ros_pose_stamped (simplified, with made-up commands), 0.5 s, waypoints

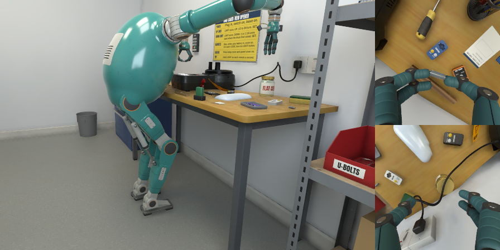R 524 -430 992, 0 0 -100, 52 85 0, 84, tips 0 -52 145, 12 50 147, -12 50 147. L 409 304 920, 1 0 -100, -58 82 0, 21, tips 0 19 129, 12 -21 130, -12 -17 129. Base. Camera -532 -1382 936, 49 83 -26, 87 -50 3
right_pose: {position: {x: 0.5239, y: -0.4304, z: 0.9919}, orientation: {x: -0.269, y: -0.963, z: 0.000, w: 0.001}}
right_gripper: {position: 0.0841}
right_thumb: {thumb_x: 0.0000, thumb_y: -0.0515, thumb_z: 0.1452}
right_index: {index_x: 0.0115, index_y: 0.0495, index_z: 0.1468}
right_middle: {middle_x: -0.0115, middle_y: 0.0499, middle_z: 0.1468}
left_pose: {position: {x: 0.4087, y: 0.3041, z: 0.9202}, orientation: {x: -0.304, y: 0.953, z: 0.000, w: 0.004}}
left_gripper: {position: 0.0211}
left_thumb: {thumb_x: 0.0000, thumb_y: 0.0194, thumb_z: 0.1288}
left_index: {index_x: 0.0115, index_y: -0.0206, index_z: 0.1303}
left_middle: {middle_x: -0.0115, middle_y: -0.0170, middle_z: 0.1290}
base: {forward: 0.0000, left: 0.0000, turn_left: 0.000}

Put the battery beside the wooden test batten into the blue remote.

right_pose: {position: {x: 0.5241, y: -0.4303, z: 0.9919}, orientation: {x: -0.269, y: -0.963, z: 0.000, w: 0.001}}
right_gripper: {position: 0.0845}
right_thumb: {thumb_x: 0.0000, thumb_y: -0.0520, thumb_z: 0.1452}
right_index: {index_x: 0.0115, index_y: 0.0499, index_z: 0.1468}
right_middle: {middle_x: -0.0115, middle_y: 0.0502, middle_z: 0.1467}
left_pose: {position: {x: 0.3944, y: 0.2963, z: 0.8125}, orientation: {x: -0.037, y: 0.999, z: 0.000, w: 0.002}}
left_gripper: {position: 0.0062}
left_thumb: {thumb_x: 0.0000, thumb_y: 0.0171, thumb_z: 0.1274}
left_index: {index_x: 0.0115, index_y: -0.0167, index_z: 0.1291}
left_middle: {middle_x: -0.0115, middle_y: -0.0169, middle_z: 0.1290}
